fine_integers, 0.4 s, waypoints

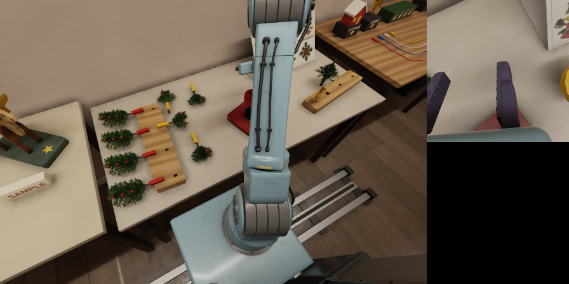R 583 -325 177, 79 -17 -59, -20 -98 1, 54. Base. Camera 3 153 698, 49 -25 -83, -46 -89 0
58305,-32526,17676,27004,-2690,13770,5429,0,0,0

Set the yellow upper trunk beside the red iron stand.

49836,-46772,15895,27009,-3185,13459,5430,0,-3,0
